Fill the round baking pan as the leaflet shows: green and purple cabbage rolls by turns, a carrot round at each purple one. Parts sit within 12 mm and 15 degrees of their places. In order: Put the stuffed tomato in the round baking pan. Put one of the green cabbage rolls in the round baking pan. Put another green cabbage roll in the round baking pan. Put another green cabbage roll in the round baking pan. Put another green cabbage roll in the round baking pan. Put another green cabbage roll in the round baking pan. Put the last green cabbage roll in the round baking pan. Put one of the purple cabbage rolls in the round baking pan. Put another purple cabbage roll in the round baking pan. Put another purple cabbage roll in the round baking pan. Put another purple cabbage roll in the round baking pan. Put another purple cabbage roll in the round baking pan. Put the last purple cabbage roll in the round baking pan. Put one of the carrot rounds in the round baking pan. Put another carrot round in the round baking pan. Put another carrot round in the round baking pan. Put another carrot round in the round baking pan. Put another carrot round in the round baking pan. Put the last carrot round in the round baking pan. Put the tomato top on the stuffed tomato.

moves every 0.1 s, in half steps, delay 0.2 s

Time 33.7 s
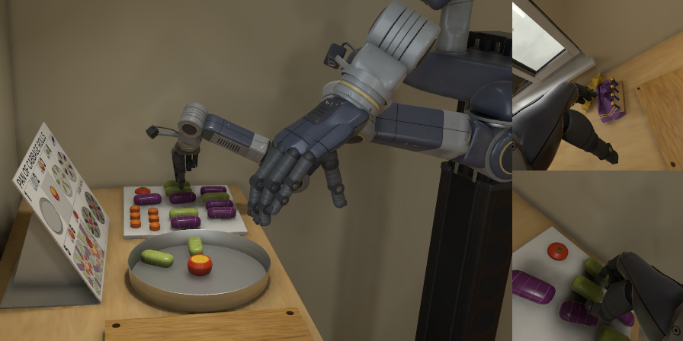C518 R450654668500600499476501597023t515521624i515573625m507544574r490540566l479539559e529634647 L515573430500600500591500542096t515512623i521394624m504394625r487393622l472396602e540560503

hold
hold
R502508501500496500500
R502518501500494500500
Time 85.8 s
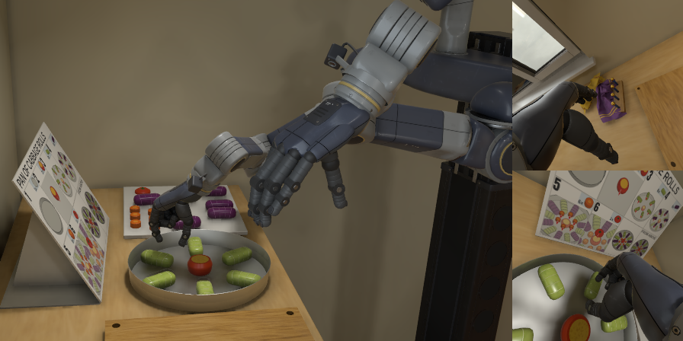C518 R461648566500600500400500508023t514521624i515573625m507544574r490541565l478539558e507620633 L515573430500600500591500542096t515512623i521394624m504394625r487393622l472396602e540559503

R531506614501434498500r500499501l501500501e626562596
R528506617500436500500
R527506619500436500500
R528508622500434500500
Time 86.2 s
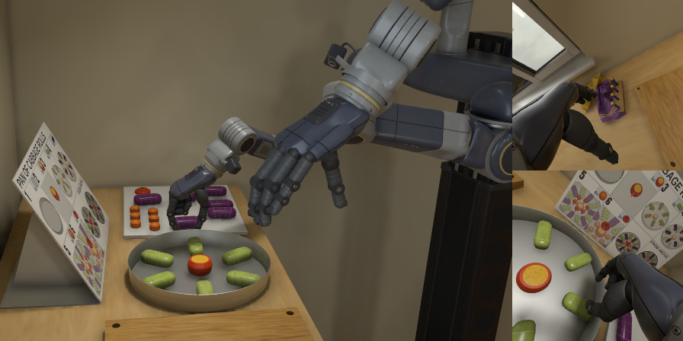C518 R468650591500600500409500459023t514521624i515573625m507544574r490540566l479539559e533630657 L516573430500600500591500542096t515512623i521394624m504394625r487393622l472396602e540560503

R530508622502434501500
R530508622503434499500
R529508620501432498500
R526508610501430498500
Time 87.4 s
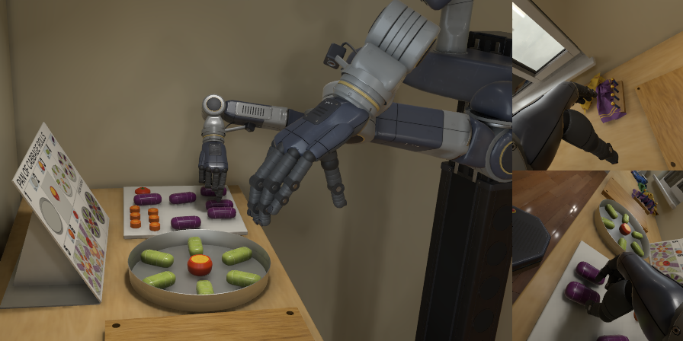C518 R480654646500600499519500402023t514521624i515573625m507544574r490540566l479539559e546611680 L515573430500600500591500542096t515512623i521394624m504394625r487393622l472396602e540560503

R503498503502498501500
hold
hold
hold
hold
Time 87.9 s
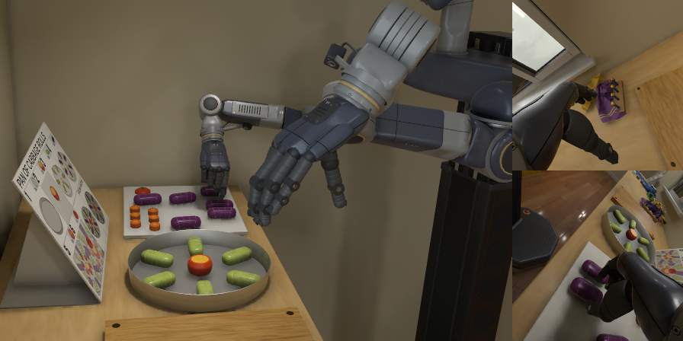C518 R480654647500600500523500403023t514521624i515573625m507544574r490540566l479539559e546610680 L515573430500600500591500542096t515512623i521394624m504394625r487393622l472396602e540560503

hold
R503498497
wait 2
R503508497500504500500
R501518496500510500500
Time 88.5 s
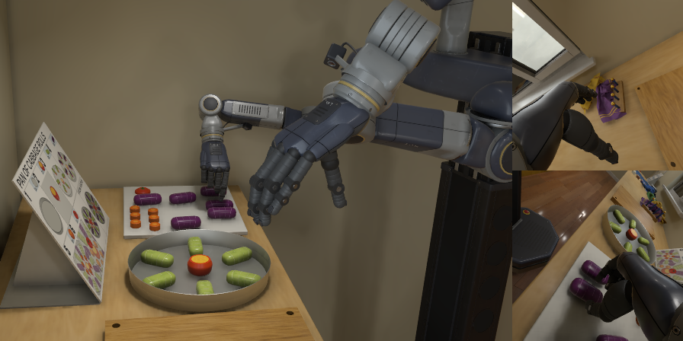C518 R480654647500600500523500403023t514521624i515573625m507544574r490540566l479539559e546610680 L515573430500600500591500542096t515512623i521394624m504394625r487393622l472396602e540560503

R503526497500508500500
R503530499
R503526499
R503516499
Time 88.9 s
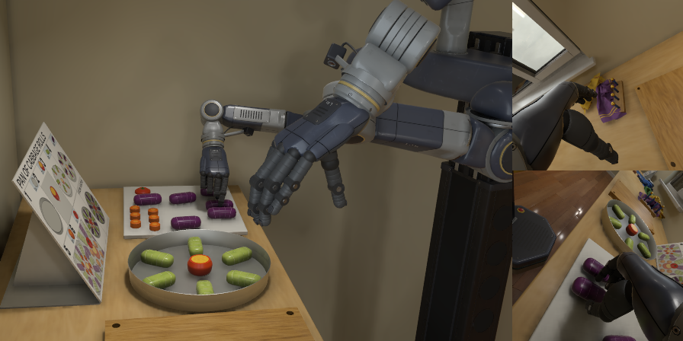C518 R480660647500600500518500402023t514521624i515573625m507544574r490540566l479539559e547614679 L515573430500600500591500542096t515512623i521394624m504394625r487393622l472396602e540560503

hold
hold
R503498499
hold
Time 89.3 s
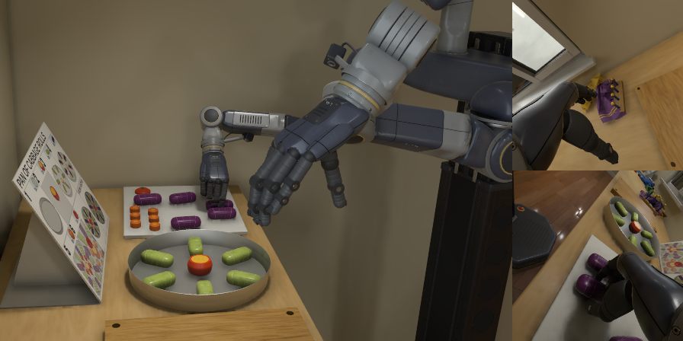C518 R480662647500600500519500402022t514521624i515573625m507544574r490540566l479539559e547615678 L515573430500600500591500542096t515512623i521394624m504394625r487393622l472396602e540560503

Rt500503500i500497500
Rt500504500i500496500
hold
Rt500503500i500496500
Rt500499500i501500500
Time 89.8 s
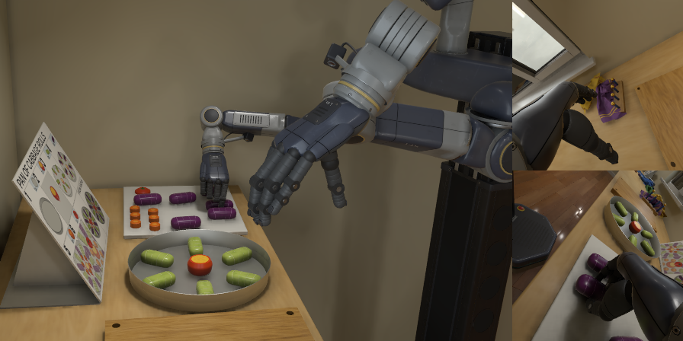C518 R480662646500600500518500402018t515524624i515570625m507544574r490540566l479539559e547615678 L515573430500600500591500542096t515512623i521394624m504394625r487393622l472396602e540560503

Rt501504499i501496499r500500499
Rt501508498i501492498m500500497r500500497l500500497
Rt501510498i501490498
R503496499m500500497r500500497
R503488499t501510498i501491498m500500497r500500497l501501498
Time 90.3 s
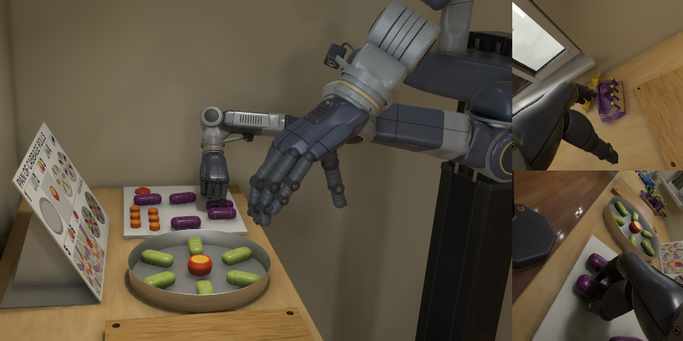C518 R480662646500600500519500402016t515525624i516568625m507544572r490540564l479539558e547615678 L515573430500600500591500542096t515512623i521394624m504394625r487393622l472396602e540560503

R503476499i501491498m500500497l501501498
R501456496500502500500m500500497r500500497l501501498e496480511
R499440491500504500500i501491498m500500497r500501497l500500498e494474513
R494440479500508500500e491480508
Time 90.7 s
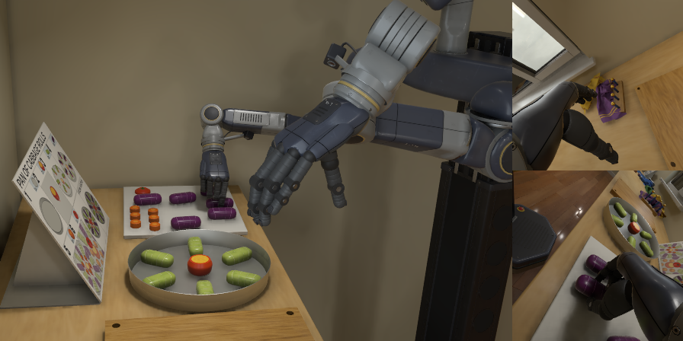C518 R480657646500600500518500402013t515527623i516566625m507544568r490540561l479540555e547612679 L515573430500600500591500542096t515512623i521394624m504394625r487393622l472396602e540560503

R489448463500516500500t500509498m500500497r500501497l500500498
R484464442500524500500
R479482425500530500500
R473492406500538500500t501509498i501491498m500501498r500501499l500501499
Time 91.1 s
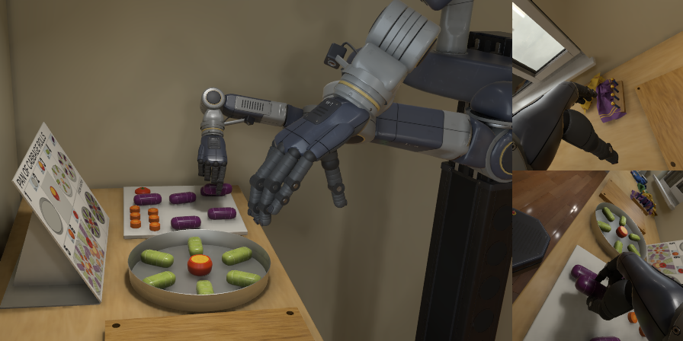C518 R478646640500600501509501400013t515527623i516566625m507544565r490541558l479540553e545610680 L515573430500600500591500542096t515512623i521394624m504394625r487393622l472396602e540560503

R467496392499546502500e477516482
R463498384499554502500e471514480
R464498382499560502500t501510498r499501499e462512476
R464498382499558502500e449508470
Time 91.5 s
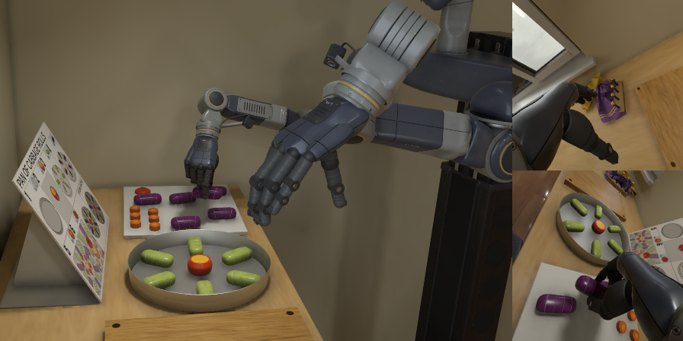C518 R471645619500600501477501403013t515527624i516565625m507545563r490542557l478541551e540614676 L515573430500600500591500542096t515512623i521394624m504394625r487393622l472396602e540560503

R465498385497552501500e437502462
R468500396499544502500
R473506413499536502500
R480520434499528502500
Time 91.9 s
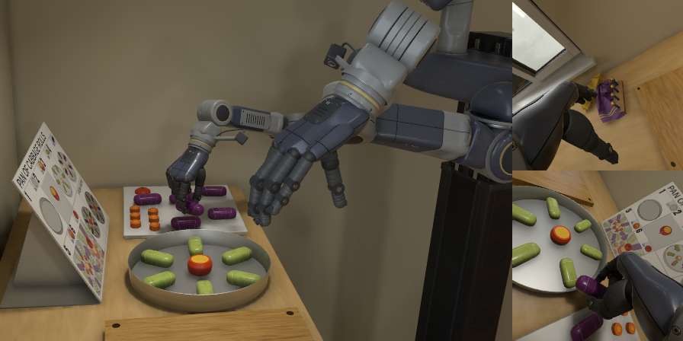C518 R462645590501600500437501422012t515528624i516565625m507545563r489542556l478542551e527614668 L515573430500600500591500542096t515512623i521394624m504394625r487393622l472396602e540560503

R486536453499522502500
R493550472501514503500
R498560487
R499554496499502502500e513522492
